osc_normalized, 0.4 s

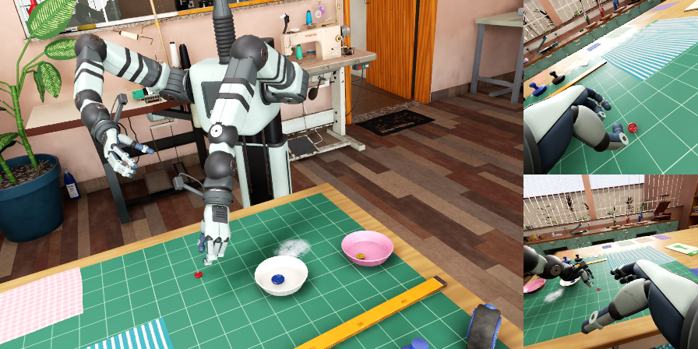R 551 -7 207, -17 82 -54, 97 23 5, 81, tips 13 -10 103, 18 89 104, 3 90 105, -11 90 102. L 678 203 48, 28 -33 -90, -75 -66 1, 17, tips 14 -19 90, 14 -60 91, 5 -37 62, -9 -34 55. Camera 1252 638 580, -81 -39 -45, -38 92 -11

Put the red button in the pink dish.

[0.002, -0.002, -0.001, 0.000, 0.000, 0.000, -1.00, 0.000, 0.000, 0.000, 0.000, 0.000, 0.000, 0.000, 0.000, 0.000, 0.000, 0.000, 0.000, 0.011, -0.092, -0.211, -0.005, 0.000, -0.032, 0.57, 0.000, 0.000, 0.000, 0.000, 0.000, 0.000, 0.000, 0.000, 0.000, 0.000, 0.000, 0.000]
